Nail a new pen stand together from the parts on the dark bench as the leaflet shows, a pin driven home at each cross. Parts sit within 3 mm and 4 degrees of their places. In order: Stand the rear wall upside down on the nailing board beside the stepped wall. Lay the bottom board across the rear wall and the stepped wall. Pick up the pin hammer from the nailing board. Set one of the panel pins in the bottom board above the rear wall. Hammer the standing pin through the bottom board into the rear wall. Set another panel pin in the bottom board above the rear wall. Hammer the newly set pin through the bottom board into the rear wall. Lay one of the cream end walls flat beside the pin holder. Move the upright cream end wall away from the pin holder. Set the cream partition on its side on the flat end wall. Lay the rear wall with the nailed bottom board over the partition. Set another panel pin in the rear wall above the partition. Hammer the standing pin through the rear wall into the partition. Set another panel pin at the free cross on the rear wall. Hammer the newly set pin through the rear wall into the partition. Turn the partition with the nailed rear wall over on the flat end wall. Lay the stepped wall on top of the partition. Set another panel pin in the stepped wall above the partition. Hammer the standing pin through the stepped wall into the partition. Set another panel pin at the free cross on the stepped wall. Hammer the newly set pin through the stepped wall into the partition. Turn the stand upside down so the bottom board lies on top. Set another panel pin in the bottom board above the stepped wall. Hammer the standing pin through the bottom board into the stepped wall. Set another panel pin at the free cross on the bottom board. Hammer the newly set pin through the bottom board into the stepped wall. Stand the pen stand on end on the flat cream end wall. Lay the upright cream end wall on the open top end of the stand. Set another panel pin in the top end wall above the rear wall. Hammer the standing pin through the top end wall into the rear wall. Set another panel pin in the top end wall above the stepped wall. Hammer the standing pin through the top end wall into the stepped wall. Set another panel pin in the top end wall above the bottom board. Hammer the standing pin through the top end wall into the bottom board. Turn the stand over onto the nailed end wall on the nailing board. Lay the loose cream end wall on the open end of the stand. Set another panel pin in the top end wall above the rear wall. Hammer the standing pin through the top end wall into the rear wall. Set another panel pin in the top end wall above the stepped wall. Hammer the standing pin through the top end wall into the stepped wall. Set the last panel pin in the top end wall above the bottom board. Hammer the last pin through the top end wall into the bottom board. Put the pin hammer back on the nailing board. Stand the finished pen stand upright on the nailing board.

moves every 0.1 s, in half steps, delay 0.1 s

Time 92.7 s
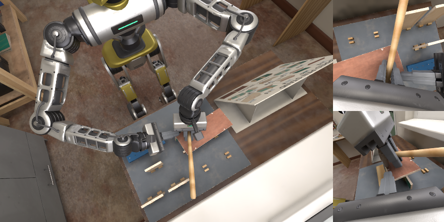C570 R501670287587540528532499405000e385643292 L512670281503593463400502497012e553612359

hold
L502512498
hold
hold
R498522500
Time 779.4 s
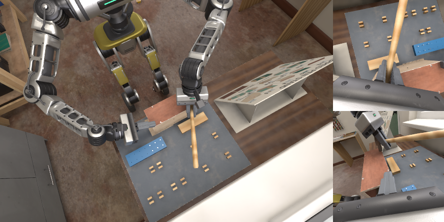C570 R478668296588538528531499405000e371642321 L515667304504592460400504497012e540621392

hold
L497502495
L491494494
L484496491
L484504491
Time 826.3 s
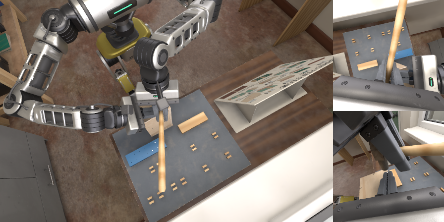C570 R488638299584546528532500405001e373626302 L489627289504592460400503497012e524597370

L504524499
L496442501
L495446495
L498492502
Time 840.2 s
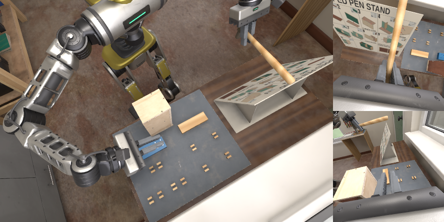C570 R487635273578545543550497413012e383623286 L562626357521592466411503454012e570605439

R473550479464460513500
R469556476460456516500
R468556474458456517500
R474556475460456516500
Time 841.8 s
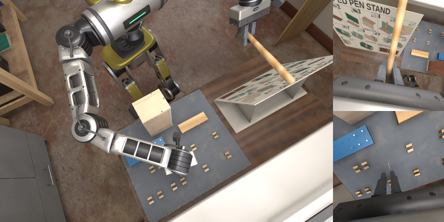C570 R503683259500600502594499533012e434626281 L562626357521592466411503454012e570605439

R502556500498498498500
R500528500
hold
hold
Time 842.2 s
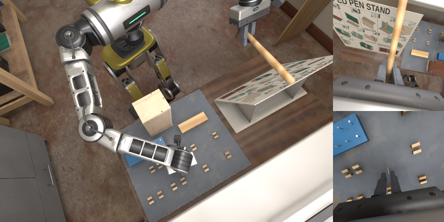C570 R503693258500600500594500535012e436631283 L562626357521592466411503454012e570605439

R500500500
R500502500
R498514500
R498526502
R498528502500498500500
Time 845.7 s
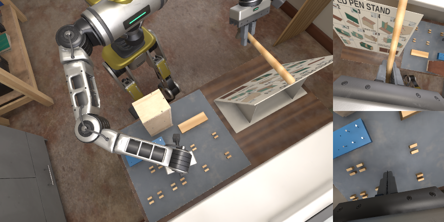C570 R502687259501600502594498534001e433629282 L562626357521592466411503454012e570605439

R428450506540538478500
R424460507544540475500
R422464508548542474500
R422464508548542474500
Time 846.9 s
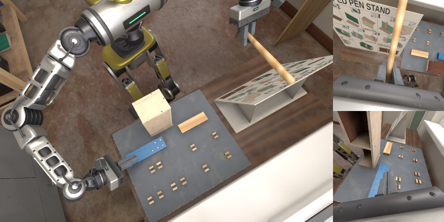C570 R460668264573549547565468431001e374626292 L562626357521592466411503454012e570605439

R453520510546542474500
R453522508544540475500
R456530505542538475500
R464540503536534478500
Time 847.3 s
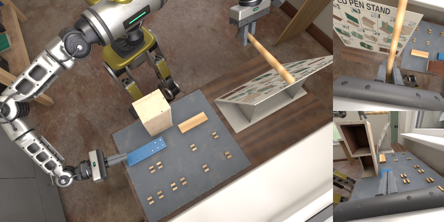C570 R450673265592520532536486408001e366622297 L562626357521592466411503454012e570605439

R482554504523522485500
R502562502e519548494
R513560502
R512548500500500500500
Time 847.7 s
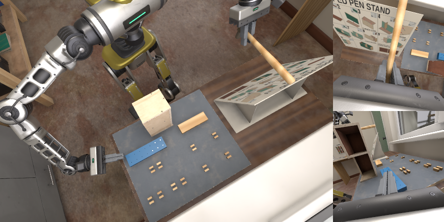C570 R445684266598505519519500402001e366628298 L562626357521592466411503454012e570605439

R507530503
hold
hold
hold
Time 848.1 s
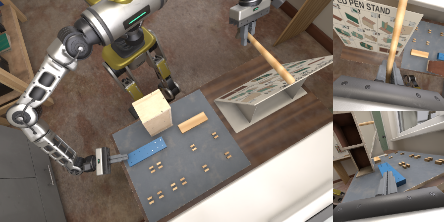C570 R447690266598505519519500402001e369634297 L562626357521592466411503454012e570605439

hold
hold
hold
R498498500
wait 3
R500506500
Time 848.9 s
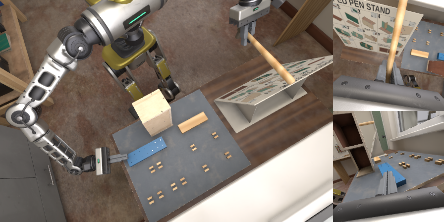C570 R447690266598505519519500402001e369633297 L562626357521592466411503454012e570605439

R502512500
R502510500
hold
R500502498
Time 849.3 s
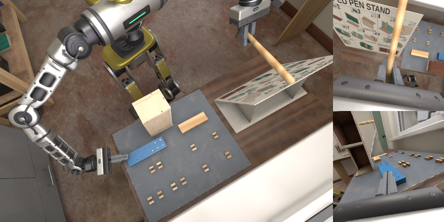C570 R447692266598505519519500402001e370635297 L562626357521592466411503454012e570605439

R500506500
R500506500
R500506500
hold
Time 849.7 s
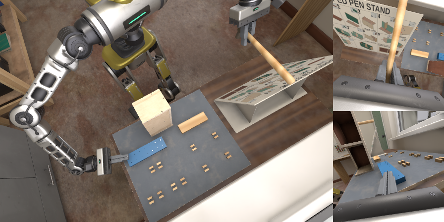C570 R447693266598505519519500402001e370636297 L562626357521592466411503454012e570605439

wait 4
R500504500
R500506500
R500508500
hold
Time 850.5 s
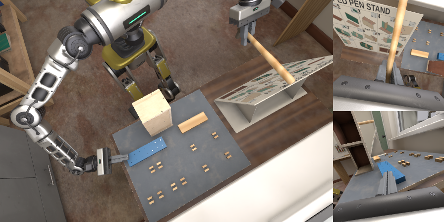C570 R447693266598504519519500402001e370636297 L562626357521592466411503454012e570605439

hold
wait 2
R500504500
R500500500
R500498500
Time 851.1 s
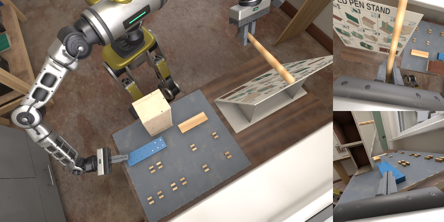C570 R447693266598504519519500402001e371636297 L562626357521592466411503454012e570605439

R498498500
hold
R500500500
R500504500
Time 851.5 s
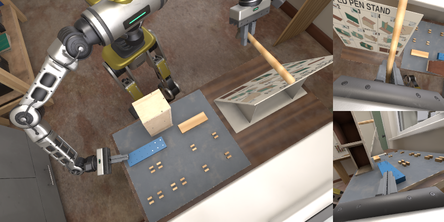C570 R447693266598505519519500402001e370636297 L562626357521592466411503454012e570605439

R500506500
hold
R500502500
hold
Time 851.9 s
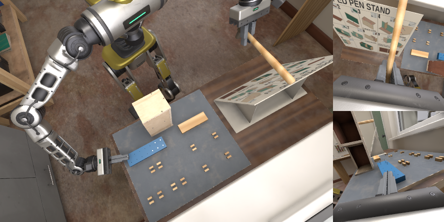C570 R447693266598505519519500402001e370636297 L562626357521592466411503454012e570605439

hold
hold
R500502500500500502510
R500500500500500502508
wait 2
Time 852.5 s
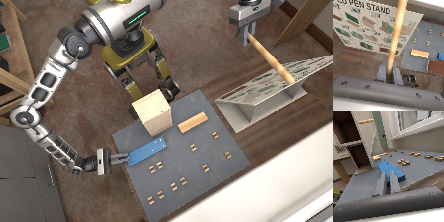C570 R447693266598505519519500402009e370636297 L562626357521592466411503454012e570605439

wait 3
R498500500
R489498498
R479494496498502502504
R477492497497504513500
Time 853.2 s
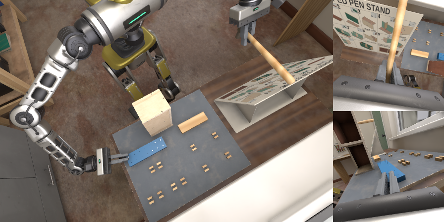C570 R446693266598506519519501402008e370636298 L562626357521592466411503454012e570605439

R481492498497506525500
R484494499495510536500
R484494499494512542500
R486494501495510538500
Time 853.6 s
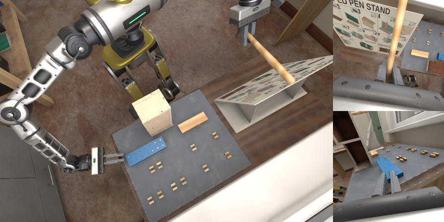C570 R442692265597522513514500401012e365625298 L562626357521592466411503454012e570605439

R490494500497508527500
R494498499499504515500
hold
R500500500
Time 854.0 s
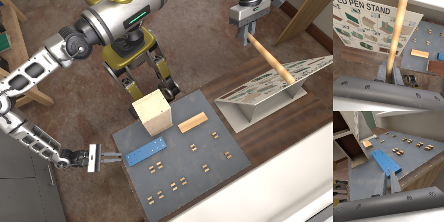C570 R439691265590542507508500400012e362613300 L562626357521592466411503454012e570605439

hold
R504500501
R516504501498500502500
R531508500
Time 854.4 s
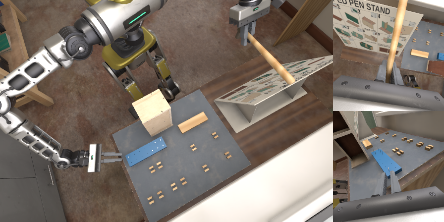C570 R440691266590542507508500400012e362613300 L562626357521592466411503454012e570605439

R537510501500500502500
R533512501500500502500
R518508500
hold
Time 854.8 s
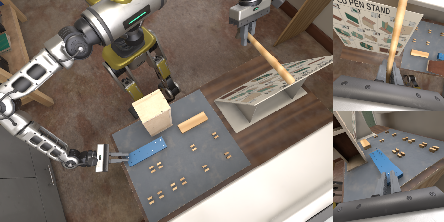C570 R447693266590544507508500400012e363617299 L562626357521592466411503454012e570605439

R500500500
R500500500500500500497
hold
hold
R500500500500500500497
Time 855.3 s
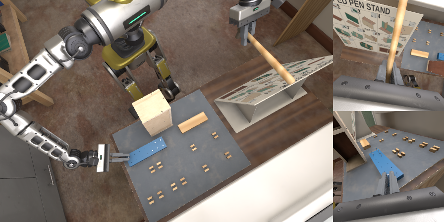C570 R447693266589544507508500400007e363618299 L562626357521592466411503454012e570605439

hold
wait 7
R498498500
R500490500
R498482502
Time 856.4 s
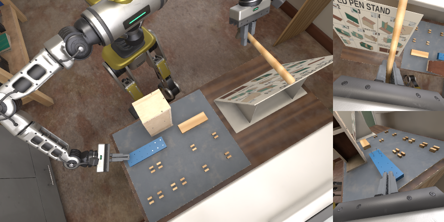C570 R447693266589544507508500400002e363618299 L562626357521592466411503454012e570605439

R497480507500500498500
R494486511501500496500
hold
R498502502
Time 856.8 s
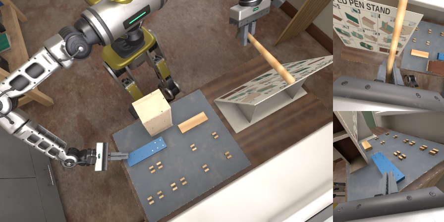C570 R447690267590543507508500400002e362615300 L562626357521592466411503454012e570605439

R500520500
R498536500
R496532501
R496524503500500502506
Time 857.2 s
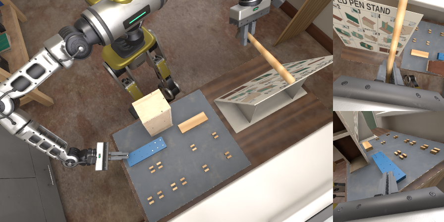C570 R447692267591541507508500400003e363617299 L562626358521592466411503454012e570605439

R498510500500500502506
hold
hold
hold
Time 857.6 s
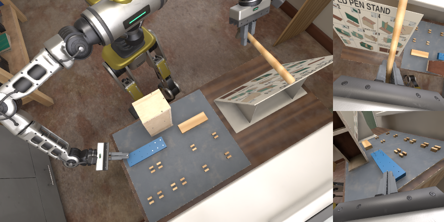C570 R446694267591541507508500400001e363618299 L562626358521592466411503454012e570605439

hold
hold
R500488500501500504490
R500464502
R508436500498498500500
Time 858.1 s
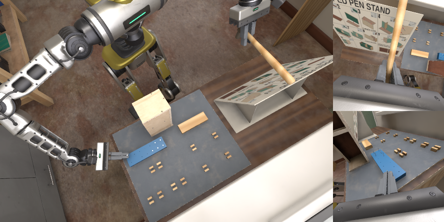C570 R446692267590542507508501400001e363617299 L562626357521592466411503454012e570605439

R515422501
R521410502500494500500
R525398501502492500500
R527394503500494500500
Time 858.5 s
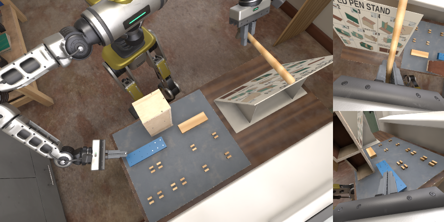C570 R450674268590542510511500401001e361607301 L562626357521592466411503454012e570605439

R527398503500494500500
R521420502500494500500
R515446501
R508472500
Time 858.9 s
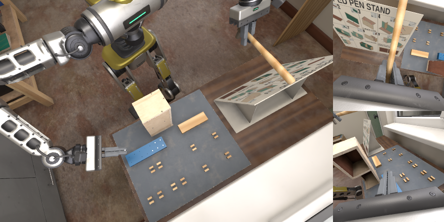C570 R455655268589543513515500401001e360598304 L562626357521592466411503454012e570605439

hold
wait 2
R500500500
B499500499
B490500489
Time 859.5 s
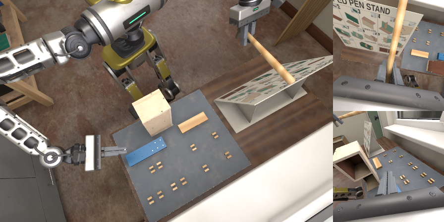C570 R456653268590543513515500401001e360596305 L562626357521592466411503454012e570605439

B475501471
R495498503 L494496501 B462501456
R493498504 B458501453
B466501462
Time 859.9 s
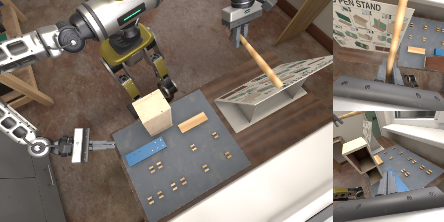C570 R440653275590543507508500400001e347596318 L553626356518592465408503460012e567605436

B482501480
hold
R505502497 L505502497
hold
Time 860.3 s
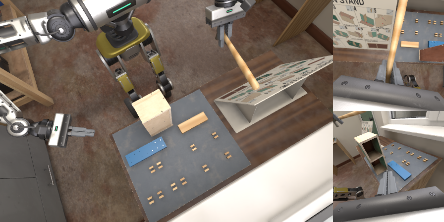C570 R424653283591542500500500400001e336596334 L543626356516592463406503467012e563605435

hold
hold
hold
R517490503500496500500 L484498481500502500500
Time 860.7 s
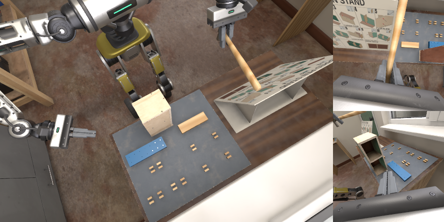C570 R425653283591542500501500400001e336596333 L544626355516592463406503467012e564605435

R538478507500490500500 L465496460500506500500
R563466510500484500500 L446496435500508500500
R576460513500480500500 L435496421500510500500
R574458514500482500500 L435494421500512500500
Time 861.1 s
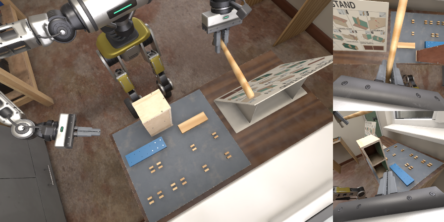C570 R433649284590543507507500400001e337600330 L537626348514592463405503470012e563604425

R565460509500484500500e528640466 L441494428498510500500
R567460507500486500500e555646458 L441494430498510500500
R579456508500484500500e585614444 L435494421500510500500
R589460515500482500500 L429494412500512500500
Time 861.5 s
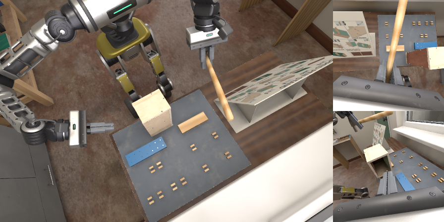C570 R448640287589542518520500402001e344627322 L524625331511592462403503478012e557601406

R593470524500484500500 L425494411498512500500
R590484531500490500500 L425494413498512500500
R580498533 L425494411498512498500
R568508531 L425494411498514498500
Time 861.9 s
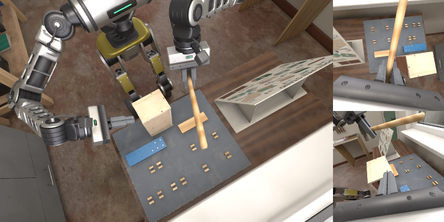C570 R467634291586543528531500405001e363638310 L509624313508592462401503486012e545598387

R552510524500500498500 L427494413498512500500
R534506518 L437494421498510500500
R516502509 L451494439498508500500
L468494462498506500500
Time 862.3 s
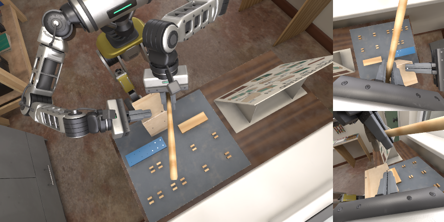C570 R479635296586542529532500405001e372641308 L494623294505592461400503495012e528595373

L486496482
R500500500
hold
hold
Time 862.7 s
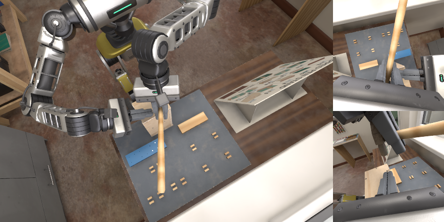C570 R480635297586542529532500405001e372641308 L489623289504592461400503497012e522595370

hold
hold
R502500500
hold
hold
R500500500
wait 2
R513504505500500498500 L500498502
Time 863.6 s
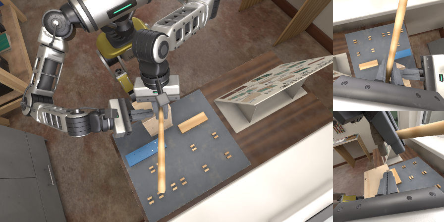C570 R480635297586542529532500405001e372641308 L489623289504592461400503497012e522595370

R531506512501500496500 L501498504
R540510516503500495500 L501498504
R535510513503500495500
R522508508
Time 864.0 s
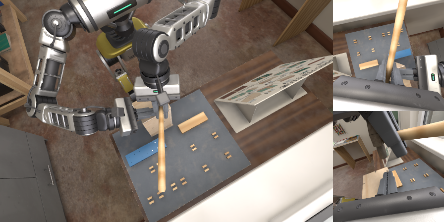C570 R485637299587540529532500405001e376643307 L490622289504592460400503497012e523595370

R507504505500500498500
R500506500
R498510500
R500508500
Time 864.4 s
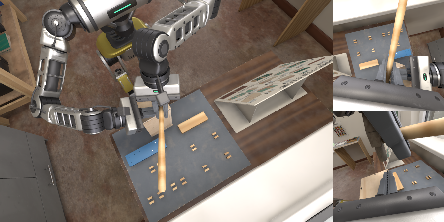C570 R488638300588538529532500405001e378645307 L490622289504592460400503497012e523595370

hold
hold
hold
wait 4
L504566497
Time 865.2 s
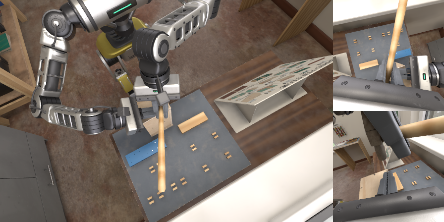C570 R488638300588537529532500405001e377645308 L489622290504592460400503497012e523595370

L504610497
L500532498
L492448502
L497494495
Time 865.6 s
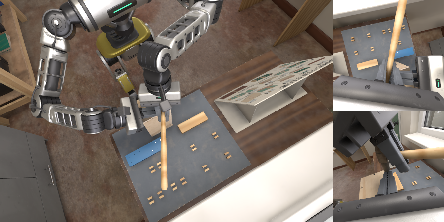C570 R488638300588537529531500405001e377645308 L490630289503592461400502497012e525600370

L506570501
L504524499
L496440501
R497508496 L493444495
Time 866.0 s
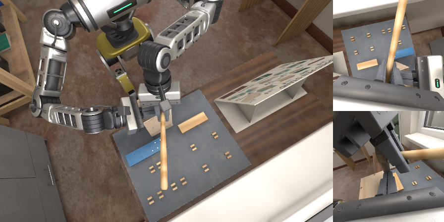C570 R488638300588537529531500405001e377645308 L490630289503592461400502497012e525600370

L498492502
L504534499
L504538497
L500530500
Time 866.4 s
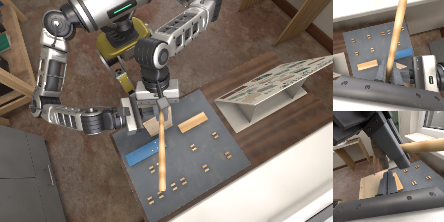C570 R488638300588537529532500405001e377645308 L489629289504592460400503497012e524598370

L500520500
hold
hold
hold
hold
